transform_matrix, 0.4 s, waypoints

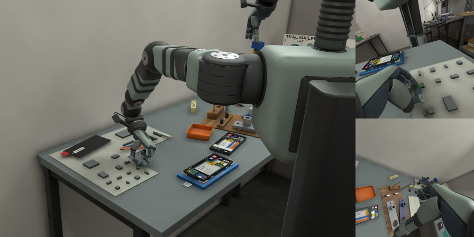R 562 12 402, 0 0 -100, 100 0 0, 81, tips 13 -10 103, 18 89 104, 3 90 105, -11 90 102. L 384 390 12, -45 28 -85, 49 87 3, 2, tips 15 -27 90, 16 -47 92, 6 -37 57, -9 -34 51. Base. Camera -673 388 618, 92 -10 -38, -9 -99 5
right matrix: 0.000 1.000 -0.002 0.562 1.000 0.000 -0.002 0.012 -0.002 -0.002 -1.000 0.402; gripper: 0.081; thumb: 0.013 -0.010 0.103; index: 0.018 0.089 0.104; middle: 0.003 0.090 0.105; ring: -0.011 0.090 0.102
left matrix: -0.749 0.488 -0.447 0.384 0.400 0.872 0.282 0.390 0.528 0.032 -0.849 0.012; gripper: 0.002; thumb: 0.015 -0.027 0.090; index: 0.016 -0.047 0.092; middle: 0.006 -0.037 0.057; ring: -0.009 -0.034 0.051
base: 0.000 0.000 0.000

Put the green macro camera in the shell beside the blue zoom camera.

right matrix: 0.000 1.000 -0.001 0.562 1.000 0.000 -0.001 0.012 -0.001 -0.001 -1.000 0.403
left matrix: -0.784 0.486 -0.386 0.386 0.422 0.874 0.243 0.386 0.456 0.028 -0.890 0.039; gripper: 0.001; thumb: 0.015 -0.030 0.089; index: 0.016 -0.045 0.090; middle: 0.006 -0.037 0.056; ring: -0.009 -0.034 0.050
